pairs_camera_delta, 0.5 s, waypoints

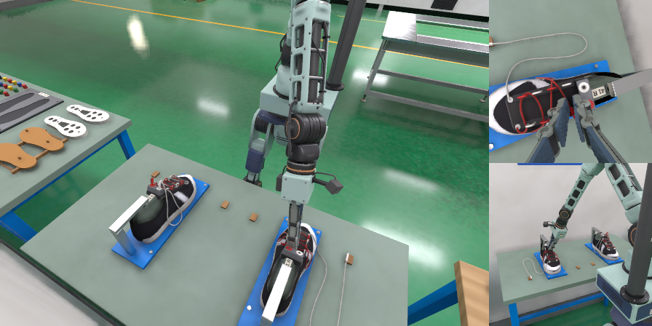R 122 193 601, -3 96 28, -40 24 -88, 11. Base. Camera 698, 2 -71 -71

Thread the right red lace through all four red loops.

position x=-4 y=-20 z=-1 rotation rx=+4.2 ry=-2.6 rz=+9.4 grip=+1
